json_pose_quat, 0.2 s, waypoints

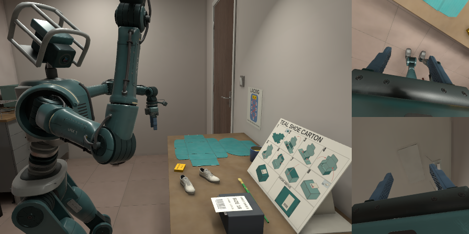R 325 -443 832, 11 -2 99, 97 -19 -11, 80. L 478 262 168, 0 -7 -100, 0 -100 7, 80. Base. Camera 232 -990 507, 29 93 -22, 95 -30 -3
{"right": {"position": [0.325, -0.443, 0.832], "rotation": [0.633, -0.034, 0.044, -0.772], "gripper": 0.080}, "left": {"position": [0.478, 0.262, 0.168], "rotation": [0.033, 0.999, -0.002, 0.001], "gripper": 0.080}, "base": [0.000, 0.000, 0.000]}

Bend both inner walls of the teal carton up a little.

{"right": {"position": [0.381, -0.401, 0.816], "rotation": [0.623, -0.152, 0.053, -0.766]}}
